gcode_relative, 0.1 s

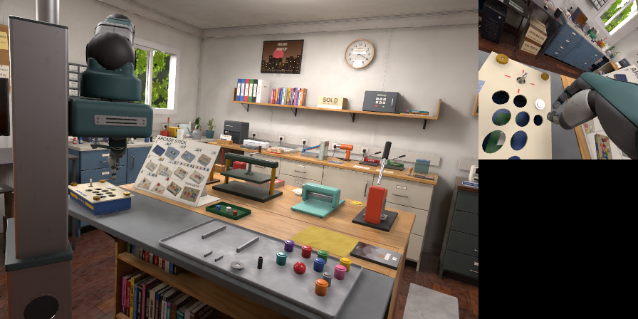R 200 515 119, 0 1 -100, 29 96 1, 1, tips 16 35 124, 16 59 125, 7 43 70. Base. Camera -138 -836 452, 58 80 -16, 82 -57 9

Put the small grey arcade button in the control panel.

G91 G1 X9.7 Y-21.6 Z0.0 A-0.1 B0.0 C-2.0 S23.4
